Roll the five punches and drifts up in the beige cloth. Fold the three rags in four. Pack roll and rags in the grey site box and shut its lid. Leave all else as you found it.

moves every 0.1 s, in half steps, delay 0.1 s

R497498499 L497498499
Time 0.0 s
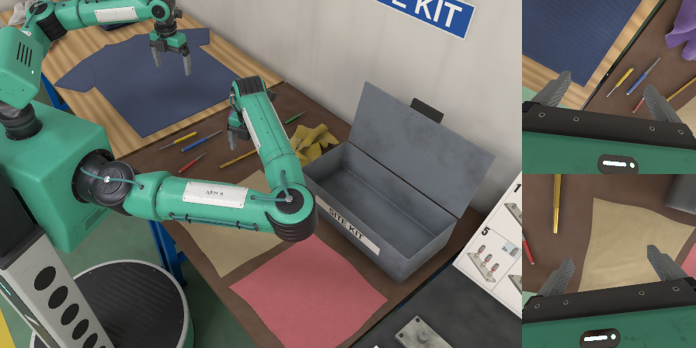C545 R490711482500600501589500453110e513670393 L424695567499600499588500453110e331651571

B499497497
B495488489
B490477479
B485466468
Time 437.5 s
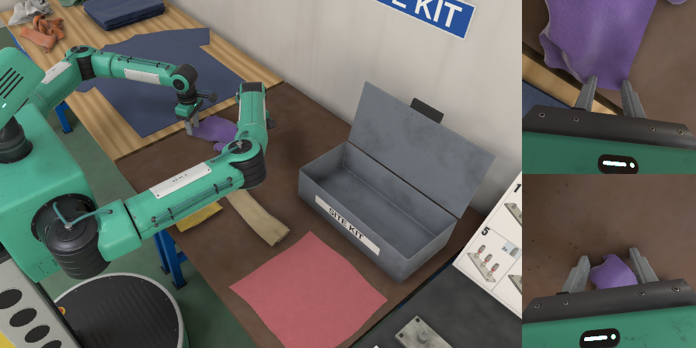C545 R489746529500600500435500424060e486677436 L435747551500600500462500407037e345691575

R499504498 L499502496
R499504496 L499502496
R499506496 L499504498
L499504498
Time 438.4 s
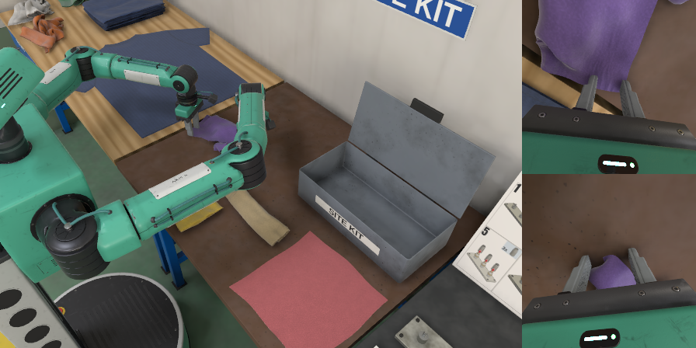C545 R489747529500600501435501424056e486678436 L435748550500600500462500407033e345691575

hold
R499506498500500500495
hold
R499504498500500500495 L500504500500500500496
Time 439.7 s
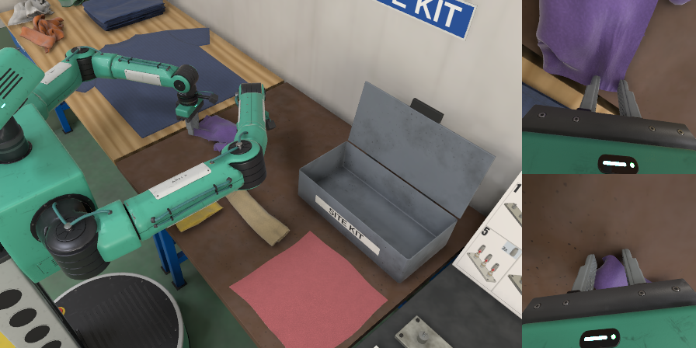C545 R489747529500600501435501424035e486678436 L435748551500600500462500407027e345692575

R499504498 L499504498500500500500
hold
R499504498498500501496 L500504500500500500497
hold
R497506497
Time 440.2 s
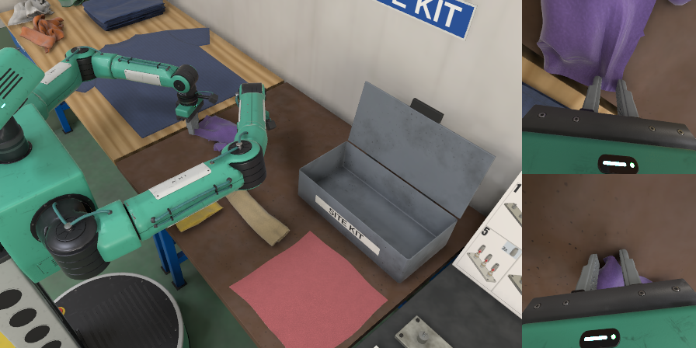C545 R489747529500600500435500424031e486678437 L435748551500600500462500407023e345692575

hold
R497504497500500500494 L497504499500500500497
hold
L499504498
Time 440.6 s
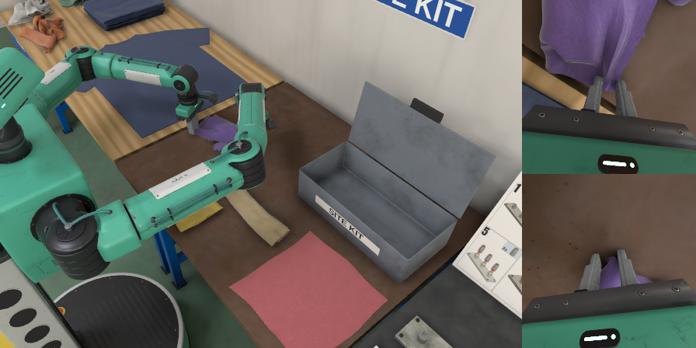C545 R489747529501600500435501424025e486678437 L435748551500600500462500407021e345692575

hold
R499506498501500502497 L499504498501500502497
hold
hold
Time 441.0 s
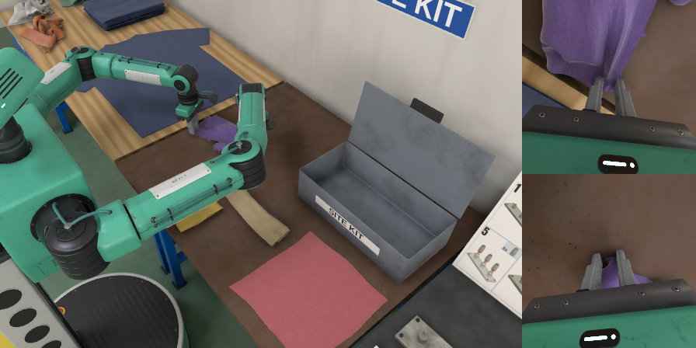C545 R489747529500600501435501424022e486678436 L435748551500600500462500407018e345692575

L500506500
R497504499498500501493 L500504500500500500496
hold
R497506497
hold
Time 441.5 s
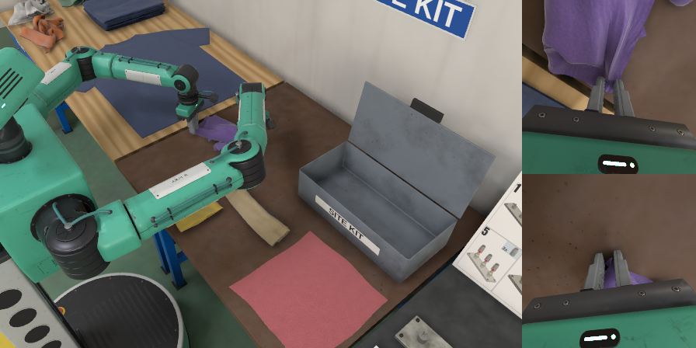C545 R489747529500600500435500424015e486678437 L436748551500600500462500407015e345692575

R497504497500500500496 L499506498500500500497
hold
L497504499
R497506499
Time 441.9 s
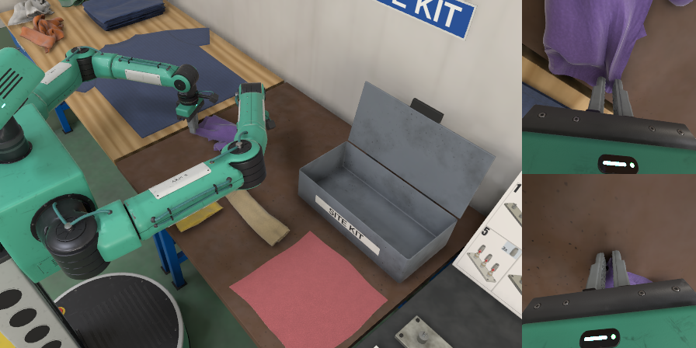C545 R489747529501600500435501424011e486678437 L436748551500600500462500407012e345692575

R497506499501498502494 L499504498500500500494
R497504499501498502494 L500504500500500500494
R499504498498500501500 L501504502
L500506500501500502495
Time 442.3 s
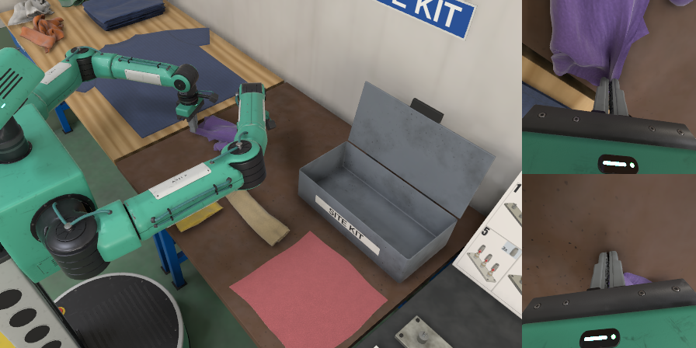C545 R489747530500600501436500423003e486678437 L436748552500600500462500407003e345692575

hold
L498504501
hold
R497506499
L499504498
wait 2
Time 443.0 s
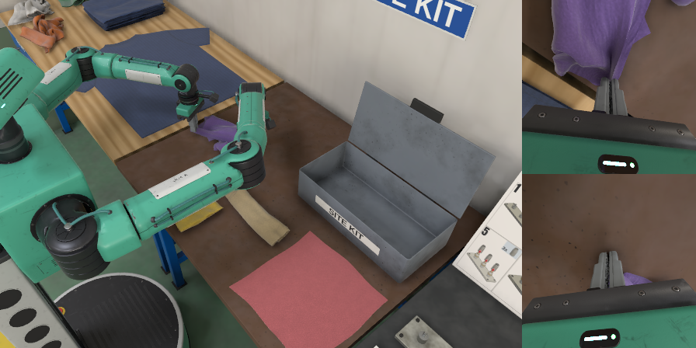C545 R489747530500600500436500424003e486678437 L436748552500600500462500407002e345692575

R499498496 L499496498
R497488493501502502500 L499486498499502498500
R496468489 L501468497499504498500
R496450484503502501500 L500452496499506498500
R497440482503504503500 L502440495499508496500
